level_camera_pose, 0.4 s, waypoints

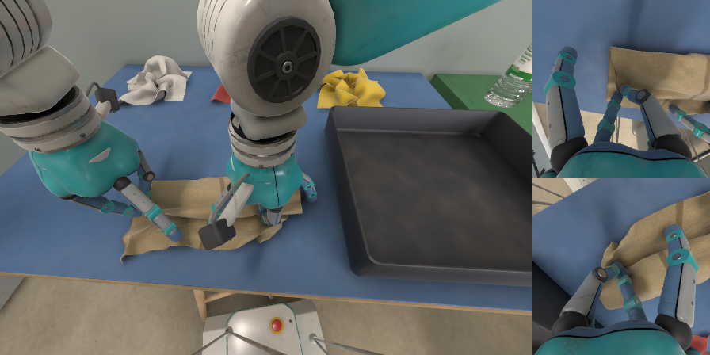R -2 261 143, 1 100 -1, -35 1 94, 0, tips 0 -7 126, 75 0 122, 0 0 125, -75 0 122. L -177 241 142, 0 100 0, 55 0 83, 0, tips 0 7 125, 75 0 122, 0 -5 127, -75 0 122. Base. Head -9 52. Camera 278, 0 79 62, 100 0 0
R499565286501600499465501594000t500500500i500500500m500500500r500500500 L456560286500600500555500583000t500500500i500500500m500500500r500500500 B500500500 E500500

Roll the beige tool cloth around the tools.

R500563286t500520488m500476486 Lt500480487m500528482
